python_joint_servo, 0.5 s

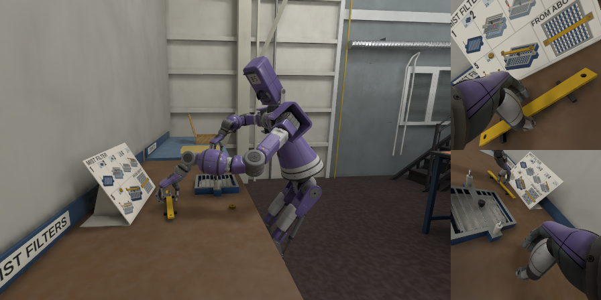R joints 99 78 -83 138 62 -56 36, 402 -194 137, -1 0 -100, 86 50 -1, 46, tips 15 16 125, 24 77 126, 6 77 126, -10 40 66. L joints 72 38 -42 71 34 -64 32, 655 306 31, 0 0 -100, -98 -19 0, 46, tips 15 -17 125, 24 -77 126, 6 -77 125, -10 -40 66. Torso joints 446. Base. Camera 483 1318 465, -9 -98 -19, -100 9 0
right.servo_j([1.733, 1.368, -1.447, 2.405, 1.079, -0.974, 0.628])
right.gripper.move(0.046)
right.move_thumb(0.015, 0.016, 0.125)
right.move_index(0.024, 0.077, 0.126)
right.move_middle(0.006, 0.077, 0.126)
right.move_ring(-0.010, 0.040, 0.066)
left.servo_j([1.262, 0.655, -0.728, 1.247, 0.602, -1.109, 0.565])
left.gripper.move(0.046)
left.move_thumb(0.015, -0.017, 0.125)
left.move_index(0.024, -0.077, 0.126)
left.move_middle(0.006, -0.077, 0.125)
left.move_ring(-0.010, -0.040, 0.066)
torso.move(0.446)
base.move(0.000, 0.000, 0.000)

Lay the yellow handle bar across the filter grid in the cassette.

right.move_index(0.024, 0.078, 0.125)
left.servo_j([1.252, 0.648, -0.729, 1.231, 0.595, -1.089, 0.564])
left.gripper.move(0.042)
left.move_thumb(0.015, -0.020, 0.125)
left.move_index(0.024, -0.074, 0.126)
left.move_middle(0.006, -0.074, 0.125)
left.move_ring(-0.010, -0.040, 0.065)
